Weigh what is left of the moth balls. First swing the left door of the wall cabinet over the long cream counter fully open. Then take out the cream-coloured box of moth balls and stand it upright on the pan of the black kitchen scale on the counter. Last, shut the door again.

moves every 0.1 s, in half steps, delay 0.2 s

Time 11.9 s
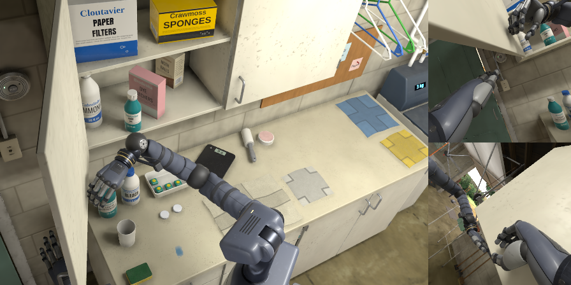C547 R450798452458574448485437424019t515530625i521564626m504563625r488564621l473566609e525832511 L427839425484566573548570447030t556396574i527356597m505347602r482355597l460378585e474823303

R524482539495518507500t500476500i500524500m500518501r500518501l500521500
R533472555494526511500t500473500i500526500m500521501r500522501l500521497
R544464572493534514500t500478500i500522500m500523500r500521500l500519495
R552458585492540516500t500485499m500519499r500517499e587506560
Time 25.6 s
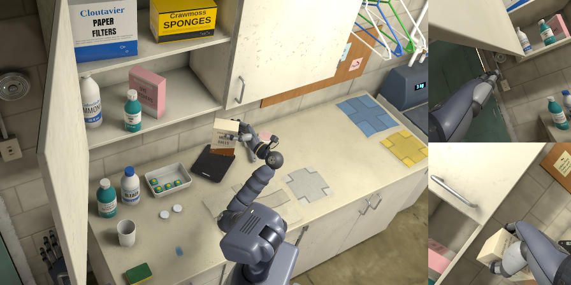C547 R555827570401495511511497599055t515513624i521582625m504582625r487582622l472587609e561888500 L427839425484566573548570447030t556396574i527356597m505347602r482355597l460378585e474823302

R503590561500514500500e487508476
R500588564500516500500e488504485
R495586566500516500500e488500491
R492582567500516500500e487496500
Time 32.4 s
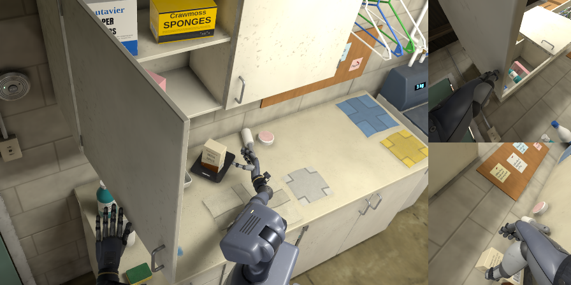C547 R578906606412493548548497588084t515497624i521597626m504596626r488596621l473597606e572894494 L462821441484545588493589454029t554396574i527356597m505347602r482355597l460378585e471837309

L557498587499508519500t501500500e465502596
L549498593498508516500t499499500
L541496596497506514500t498499500
L534498600498506512500i502501501
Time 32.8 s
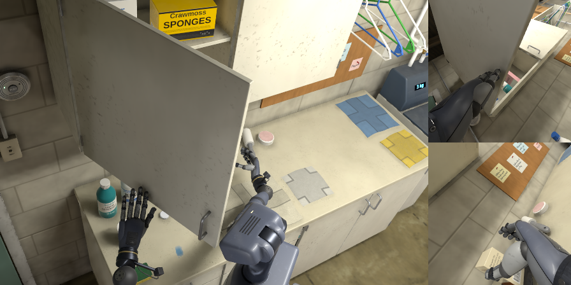C547 R578906606412493548548497588084t515497624i521597626m504596626r488596621l473597606e572894494 L475820460483542589478586455031t558397574i526356596m505347602r482355597l460378585e464841328

L525498601497504509500t501500500
L516496602495502507500t499500500i500501500
L509496603492502505500i499500500
L502498605490500503500t499500500m499501501
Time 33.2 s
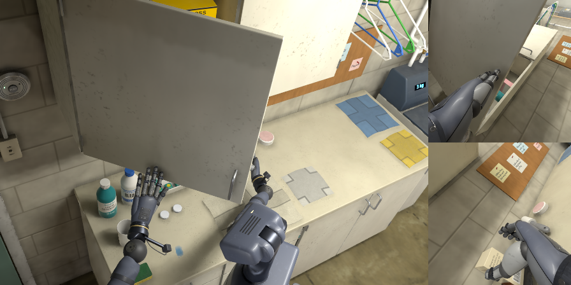C547 R578906606412493548548497588084t515497624i521597626m504596626r488596621l473597606e572894494 L482819482484543589469583454030t557397574i528357597m505346601r482355597l460378585e459839351

L492498604488498498500t501500500
L484498601485496494500t498499500m498502502
L478496588484494492500t499499500
L476498572484494490500t499500500m498502503
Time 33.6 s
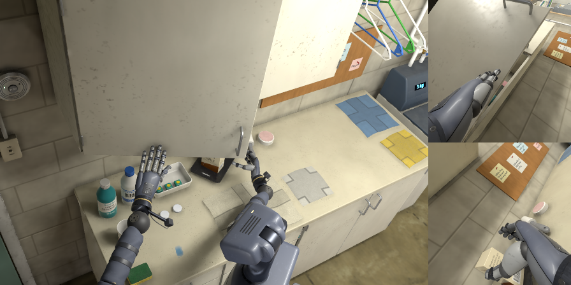C547 R578906606412493548548497588084t515497624i521597626m504596626r488596621l473597606e572894494 L482819504484549585468579448030t557396574i527357597m505346600r482355597l460378585e461829372

L476496553488494491500
L480496537490492492500t500500501m501500500
L487496525492494493500t499499500
L489496517494496493500m501499499
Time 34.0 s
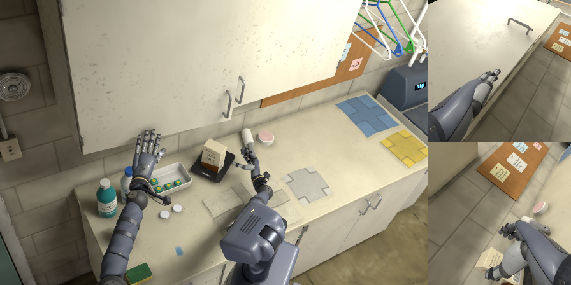C547 R578906606412493548548497588084t515497624i521597626m504596626r488596621l473597606e572894494 L477819519484559579476575439030t557397574i527357597m503347603r482355597l460378585e466814387

Lt501500500
hold
hold
Lt499500500
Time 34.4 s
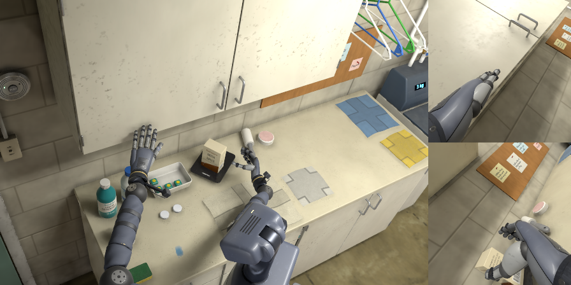C547 R578906606412493548548497588084t515497624i521597626m504596626r488596621l473597606e572894494 L475819523484563576480574435030t557396574i527357597m504346602r482355597l460378585e469807391

hold
L500500500t498499500
L503502497t499499500
L506504489
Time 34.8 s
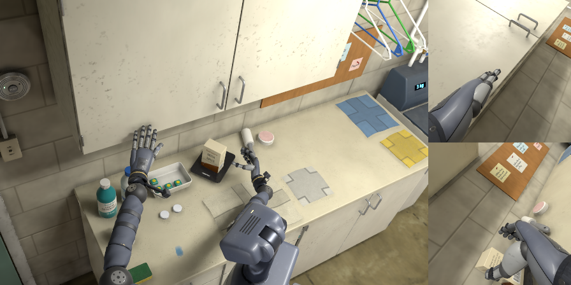C547 R578906606412493548548497588084t515497624i521597626m504596626r488596621l473597606e572894494 L475819522484563576480574435030t557397574i527357597m504346602r482355597l460378585e469807391

L513508475t499500500
L518512462
L524514453
L526516452t501500500e480524461
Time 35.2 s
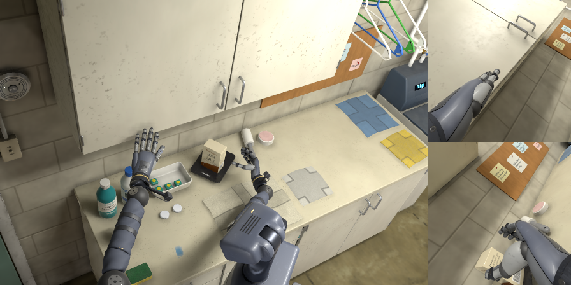C547 R578906606412493548548497588084t515497624i521597626m504596626r488596621l473597606e572894494 L477820519484563576480574435029t555396574i527357597m504346602r482355597l460378585e467810389

L523514460e485520467
L517510472e491516479
L510506484
Lt501500500
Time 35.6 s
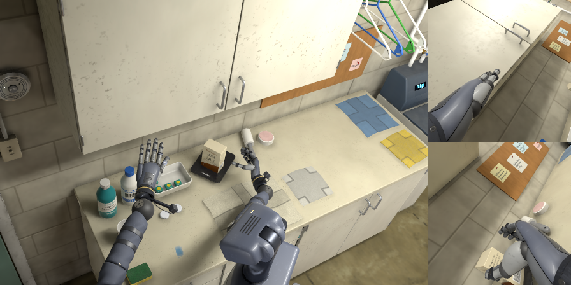C547 R578906606412493548548497588084t515497624i521597626m504596626r488596621l473597606e572894494 L482823509484562576480574436030t556396574i527357597m504346602r482355597l460378585e463816381

hold
hold
Lt499500500
hold
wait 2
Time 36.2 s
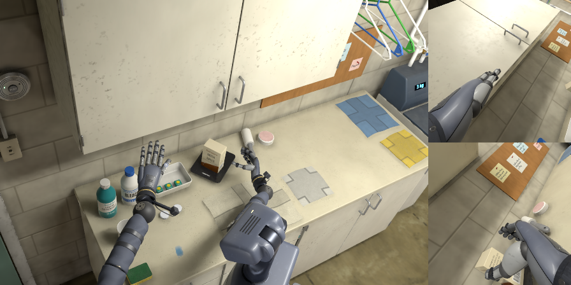C547 R578906606412493548548497588084t515497624i521597626m504596626r488596621l473597606e572894494 L483824508484563576480574435030t558397574i527357597m504346602r482355597l460378585e462817379

Lt498499500
Lt500500501
Lt501500500
Lt500500501
Lt500500499
Lt501500500
Lt499500500
Lt499500500
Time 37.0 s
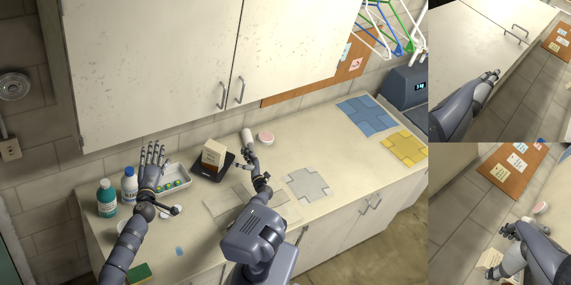C547 R578906606412493548548497588084t515497624i521597626m504596626r488596621l473597606e572894494 L483824508484563576480574435030t556396575i527357597m504346602r482355597l460378585e462817379

hold
hold
hold
hold
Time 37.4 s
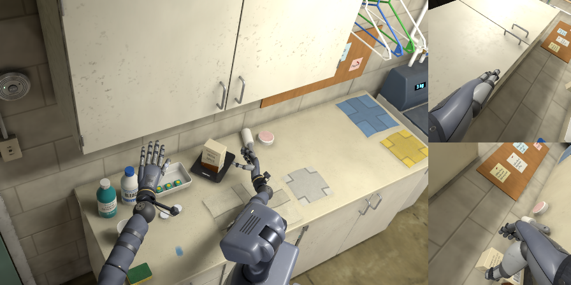C547 R578906606412493548548497588084t515497624i521597626m504596626r488596621l473597606e572894494 L483824508484563576480574435030t556396574i527357597m504346602r482355597l460378585e462817379

done
